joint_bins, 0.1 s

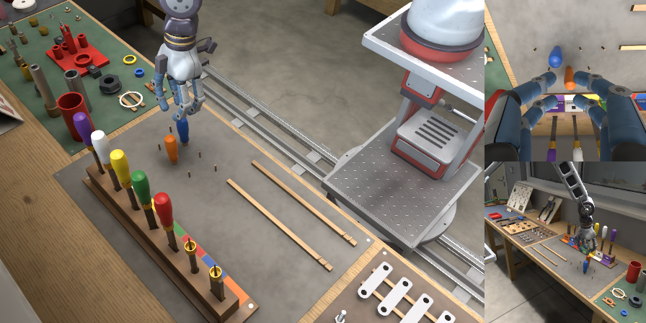R joints 31 43 105 14 24 -133, 726 -285 148, 18 0 -98, 0 100 0, 22, tips 19 -19 147, 18 19 147, -18 19 147, -18 -19 146. Torso joints 532. Camera 1086 286 786, -44 -45 -78, -72 69 0

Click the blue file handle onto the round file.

130 131 128 130 126 123 45 128 128 128 128 128 128 128 128 128 128 128 128 128
